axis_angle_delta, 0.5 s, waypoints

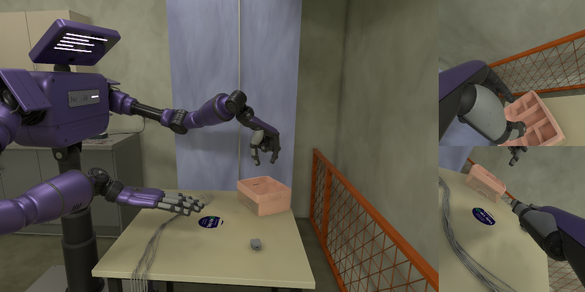R 560 -239 819, 32 8 -94, 91 24 33, 52, tips 97 182 130, 46 251 169, 7 269 178, -30 253 170, -70 215 149. L 1005 93 1025, 0 -1 -100, -87 -49 0, 36, tips 26 -38 218, 27 -126 220, 11 -76 130, -17 -70 116, -37 -68 104. Camera 920 -1317 1430, -10 97 -23, 99 10 -2

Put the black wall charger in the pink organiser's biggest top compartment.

done
